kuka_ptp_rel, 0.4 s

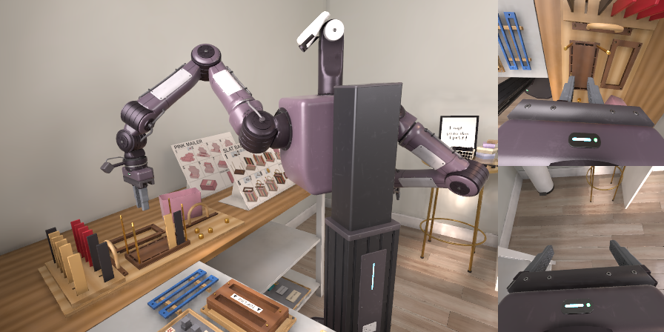R joints -49 31 12 126 25 -60 51, 323 -478 -6, 40 -55 -73, -81 -59 0, 110. L joints 137 14 96 117 50 31 68, 194 575 192, 0 0 -100, 88 47 0, 24. Torso joints 663. Base. Camera -721 499 542, 92 -28 -27, -31 -95 -6

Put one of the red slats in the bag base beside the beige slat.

R: PTP_REL {A1 0.04, A2 -0.01, A3 0.02, A4 -0.02, A5 -0.06, A6 -0.02, A7 0.01}
L: PTP_REL {A1 3.58, A2 17.89, A3 0.59, A4 -25.01, A5 -1.18, A6 8.34, A7 3.47}
